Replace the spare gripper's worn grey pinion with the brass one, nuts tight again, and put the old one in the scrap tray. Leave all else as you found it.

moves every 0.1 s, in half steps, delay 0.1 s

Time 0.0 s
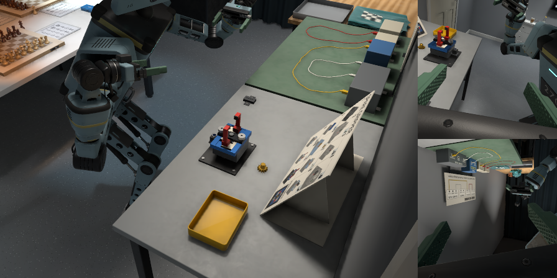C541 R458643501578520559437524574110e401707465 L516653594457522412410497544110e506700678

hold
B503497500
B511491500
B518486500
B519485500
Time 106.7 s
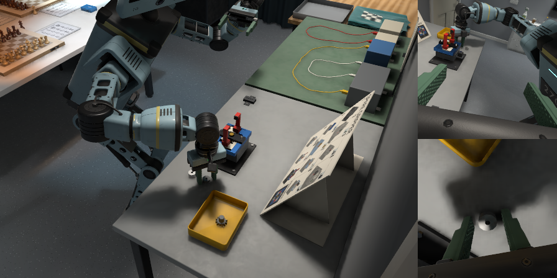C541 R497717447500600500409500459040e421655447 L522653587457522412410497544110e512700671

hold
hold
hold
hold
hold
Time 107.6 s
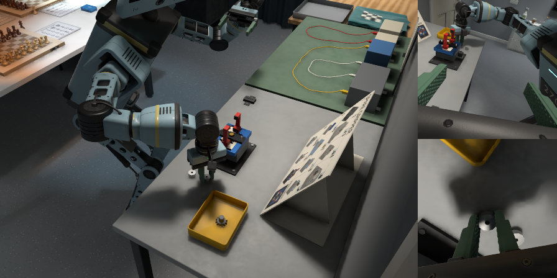C541 R497714447500600500409500459023e421655447 L522653587457522412410497544110e512700671

R514428497494486494500
R534414494487470485500e512484503
R554412502483456483500e524476506
R567418521481446487500e537458513
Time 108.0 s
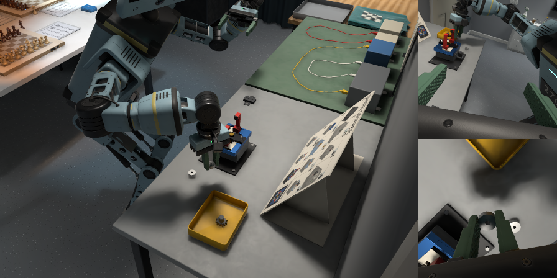C541 R503698446508600494416503445023e422652448 L522653587457522412410497544110e512700671

R571428541484442493500
R566438559494442504500
R561450576503444514500
R554460588508444523500
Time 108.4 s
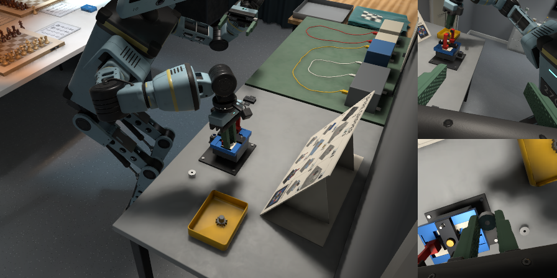C541 R517683456512599492447499415023e433641452 L522653587457522412410497544110e512701671

R542476583510456523500
R531490568509474515500e558488530
R519506545506488506500e533502514
R507520521
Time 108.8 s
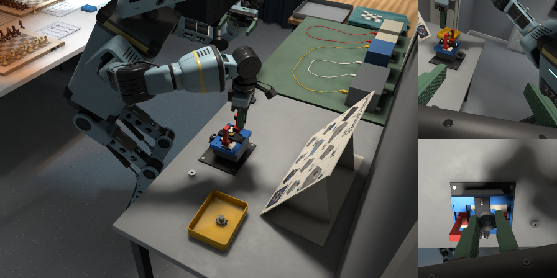C541 R526679473500600499472499404023e449633461 L522653588457522412410497544110e512700671

R502522506
R500512500
hold
hold
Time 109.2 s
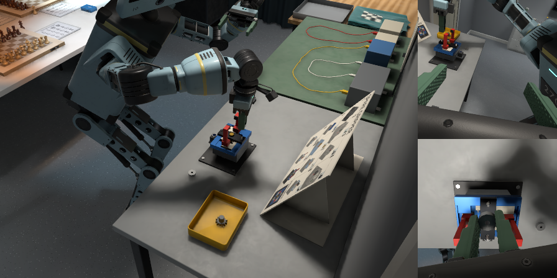C541 R526682474500600500473500404023e451635461 L522653587457522412410497544110e512700671

R500520498
R500540496
R500544496
R502536498
